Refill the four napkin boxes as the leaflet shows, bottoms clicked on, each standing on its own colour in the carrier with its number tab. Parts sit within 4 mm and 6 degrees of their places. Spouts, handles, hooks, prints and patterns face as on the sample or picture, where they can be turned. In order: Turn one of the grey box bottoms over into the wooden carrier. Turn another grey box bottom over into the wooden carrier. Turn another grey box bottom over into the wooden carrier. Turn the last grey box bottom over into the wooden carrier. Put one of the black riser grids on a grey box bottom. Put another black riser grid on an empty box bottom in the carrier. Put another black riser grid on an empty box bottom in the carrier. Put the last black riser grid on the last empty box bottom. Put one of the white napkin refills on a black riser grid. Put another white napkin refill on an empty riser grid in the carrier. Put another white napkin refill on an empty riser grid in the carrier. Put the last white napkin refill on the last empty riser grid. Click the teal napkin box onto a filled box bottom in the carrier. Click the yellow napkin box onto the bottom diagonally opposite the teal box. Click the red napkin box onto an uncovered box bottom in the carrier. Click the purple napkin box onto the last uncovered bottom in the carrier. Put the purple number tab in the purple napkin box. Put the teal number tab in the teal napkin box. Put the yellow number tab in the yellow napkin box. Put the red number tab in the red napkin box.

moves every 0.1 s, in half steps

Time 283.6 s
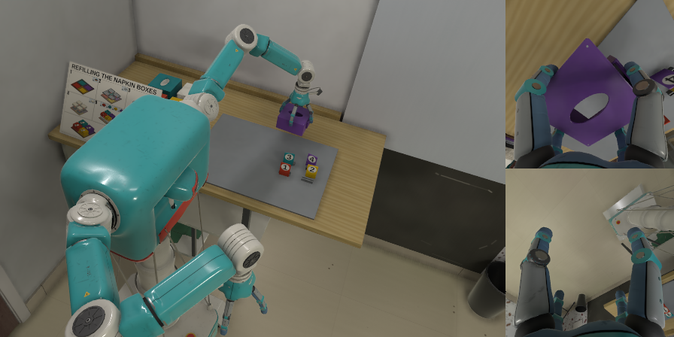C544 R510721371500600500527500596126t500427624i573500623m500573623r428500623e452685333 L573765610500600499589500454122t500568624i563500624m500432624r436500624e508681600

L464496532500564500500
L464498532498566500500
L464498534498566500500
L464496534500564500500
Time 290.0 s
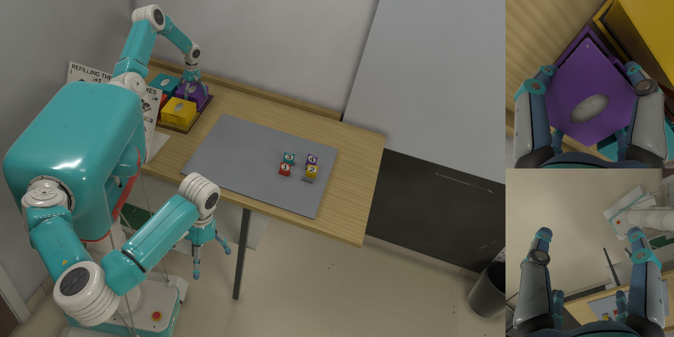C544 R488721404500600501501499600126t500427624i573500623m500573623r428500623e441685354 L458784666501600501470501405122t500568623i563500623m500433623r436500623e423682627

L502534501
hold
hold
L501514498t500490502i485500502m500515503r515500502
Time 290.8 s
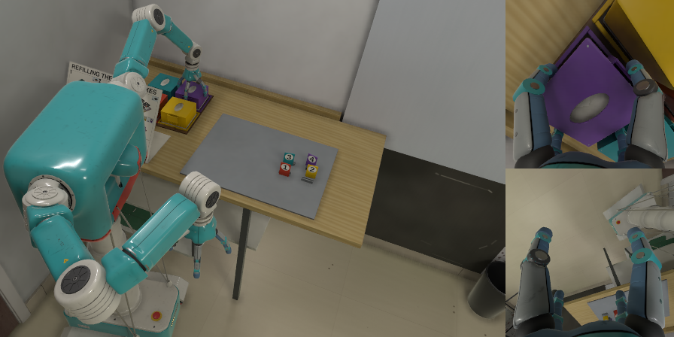C544 R488721405500600500501500600126t500427624i573500623m500573623r428500623e441685354 L458784666500600500469500405126t500571623i565500623m500431623r434500623e423682627

L500484500t500503500i509500500r494500500
L500468500t500501500i507500500r494500500
L500456500r497500500
L498460499
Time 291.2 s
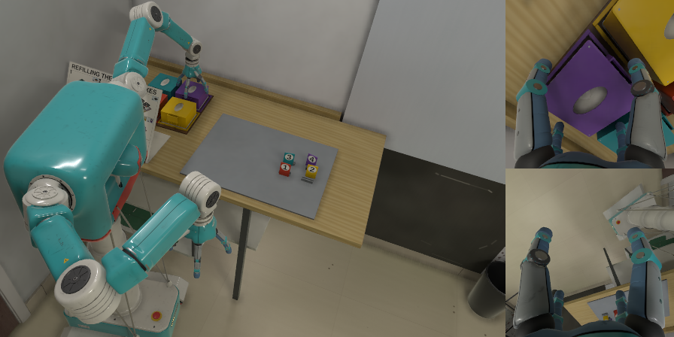C544 R488721405500600500501500600126t500427624i573500623m500573623r428500623e441685354 L458778666500600499469499405126t500573623i573500623m500428623r427500623e420678626

L498472499
L500484500
Lm500499500
hold
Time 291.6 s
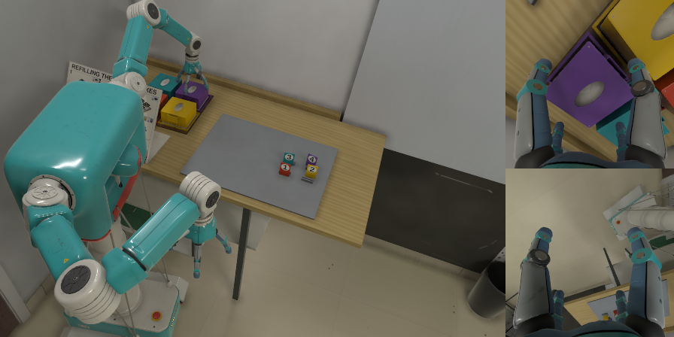C544 R488721405500600500501500600126t500427624i573500623m500573623r428500623e441685354 L458774666500600499469499405126t500573623i573500623m500427623r427500623e419677625

L498498501
hold
Li504500499r496500498
Li510500495r489500495
Li517500490r484500492
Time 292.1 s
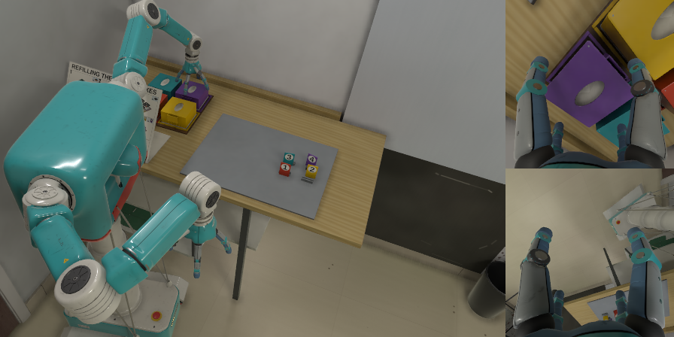C544 R488721405500600500501500600126t500427624i573500623m500573623r428500623e441685354 L458774666500600499469499405126t500573623i579500620m500427623r421500620e419677625

Lr486500492
Li511500493r489500493
Li508500494
Li506500495
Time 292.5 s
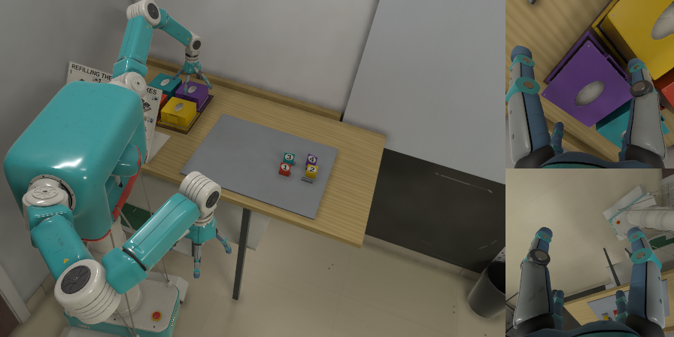C544 R488721405500600500501500600126t500427624i573500623m500573623r428500623e441685354 L458774666500600499469499405126t500573623i593500611m500427623r408500613e419677625

Lr495500495
L501498498t500495500m500505500
L511498491t500488500m500513500
L525498478t500488500
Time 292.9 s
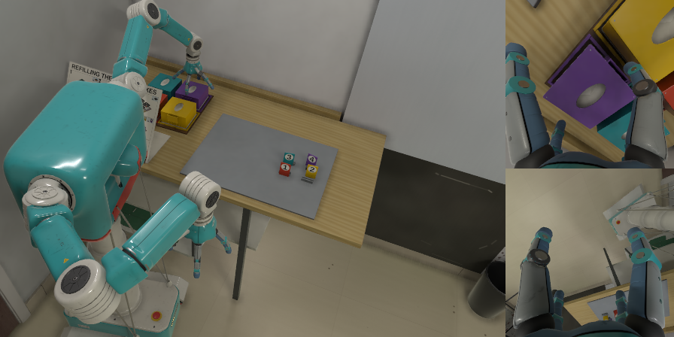C544 R488721405500600500501500600126t500427624i573500623m500573623r428500623e441685354 L460774665501600499469499405116t500565623i596500609m500436624r404500609e419677625

L546498461500502500500t500490500m500511500
L563498445t500493500m500511500
L571498437500502500500t500495500m500512500
L576498436500504500500t500495500m500511500
